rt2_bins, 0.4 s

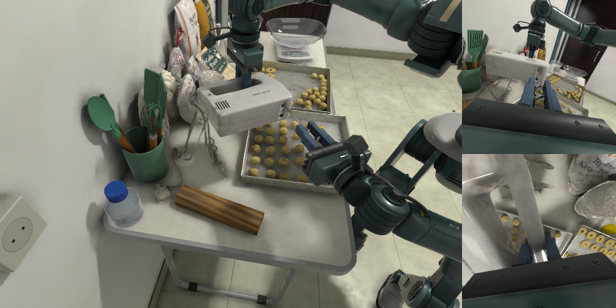R 314 -537 916, 1 2 -100, -36 -93 -2, 23. L 363 -303 950, -35 -94 -1, -94 35 1, 18. Camera 771 -107 1323, -48 -49 -73, -73 69 1

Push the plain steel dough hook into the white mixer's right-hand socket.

0 128 128 128 128 128 128 255 128 128 128 128 128 128 255
